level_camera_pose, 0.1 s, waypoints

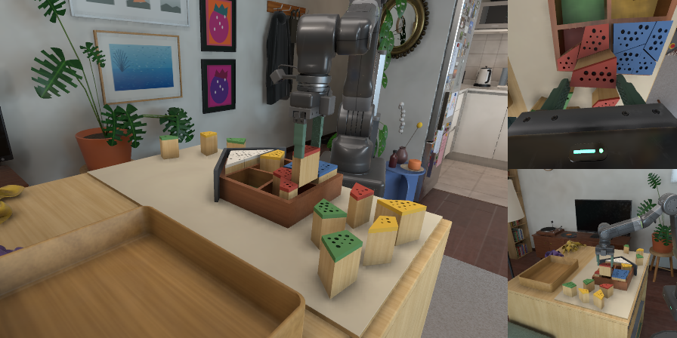R 121 189 655, 0 100 1, 55 -1 83, 75. Base. Camera 354, 1 35 94, 100 -2 0
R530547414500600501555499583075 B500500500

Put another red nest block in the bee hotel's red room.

R530553414500600500554500584066 B500501500
